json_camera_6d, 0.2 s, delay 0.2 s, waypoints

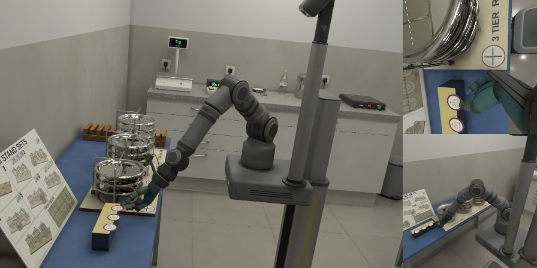R -238 233 1324, -80 35 -48, 0 81 59, 8, tips 13 24 105, 13 54 105, 5 37 62. Base. Camera 1511, 10 -95 -29
{"arm": {"position": [-0.238, 0.233, 1.324], "rotation": [-0.596, -0.475, 0.647, -0.001, 0.806, 0.592], "gripper": 0.008, "thumb": [0.013, 0.024, 0.105], "index": [0.013, 0.054, 0.105], "middle": [0.005, 0.037, 0.062]}, "base": [0.000, 0.000, 0.000]}

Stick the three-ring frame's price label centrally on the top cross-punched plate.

{"arm": {"position": [-0.243, 0.233, 1.322], "rotation": [-0.597, -0.481, 0.642, -0.002, 0.801, 0.598], "gripper": 0.008, "thumb": [0.012, 0.024, 0.105], "index": [0.013, 0.054, 0.105], "middle": [0.005, 0.036, 0.062]}, "base": [0.000, 0.000, 0.000]}
